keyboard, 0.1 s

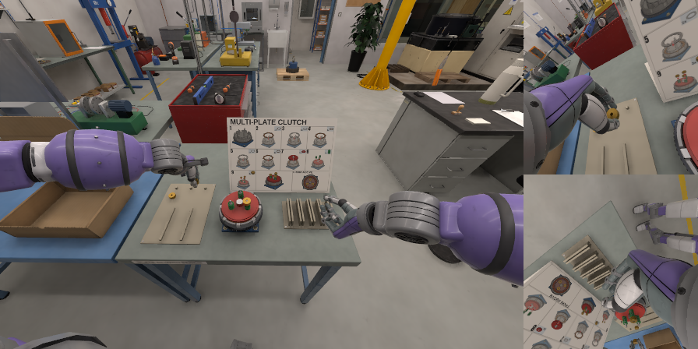R 185 417 292, -38 33 87, -3 93 -36, 14, tips 14 23 124, 24 50 125, 7 52 125, -10 43 56. L -239 453 427, 0 100 0, 27 0 -96, 19, tips 16 -30 124, 24 -64 125, 6 -64 125, -10 -42 56. Base. Head 14 45. Camera 1437, 0 70 71, 100 0 0

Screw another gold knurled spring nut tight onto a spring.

L> d20 r6 s5 q3 x15
